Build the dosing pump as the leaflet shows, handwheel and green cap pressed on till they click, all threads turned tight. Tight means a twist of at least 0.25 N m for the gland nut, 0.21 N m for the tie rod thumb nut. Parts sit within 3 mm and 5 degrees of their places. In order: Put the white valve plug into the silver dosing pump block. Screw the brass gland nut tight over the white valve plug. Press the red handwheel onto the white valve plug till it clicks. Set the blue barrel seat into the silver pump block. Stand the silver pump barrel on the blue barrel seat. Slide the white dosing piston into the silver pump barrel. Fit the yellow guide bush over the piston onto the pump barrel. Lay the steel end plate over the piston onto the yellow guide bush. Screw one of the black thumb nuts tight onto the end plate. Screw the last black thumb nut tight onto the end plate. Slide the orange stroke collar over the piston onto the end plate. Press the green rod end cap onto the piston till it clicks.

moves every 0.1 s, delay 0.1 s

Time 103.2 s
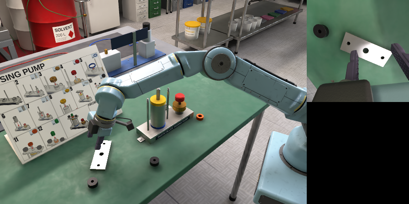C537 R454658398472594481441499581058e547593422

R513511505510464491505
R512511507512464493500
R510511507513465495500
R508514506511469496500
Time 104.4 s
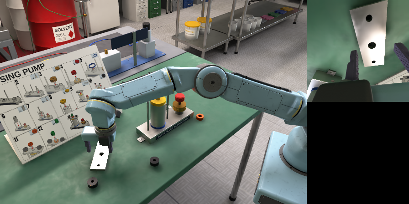C537 R463669403500600500400500504063e542604415

R500511500500500501493
R498508500
R497503500
hold
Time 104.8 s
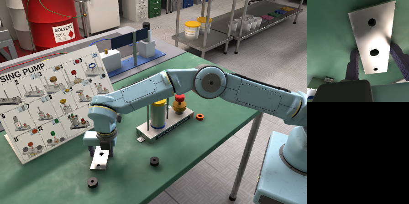C537 R462673403499600500400499504055e542605416

hold
hold
R500500500500500500484
hold
hold
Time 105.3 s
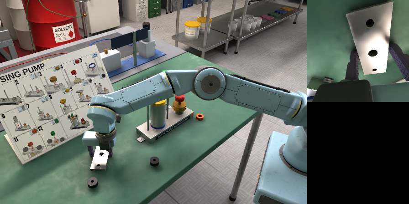C537 R462673403499600500400499504052e541606416

hold
hold
hold
hold
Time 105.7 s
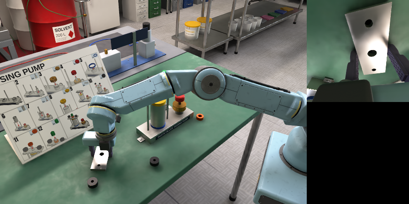C537 R462673403499600500400499504050e541606416

hold
R499482500
R499462500
R500445500
R500437500
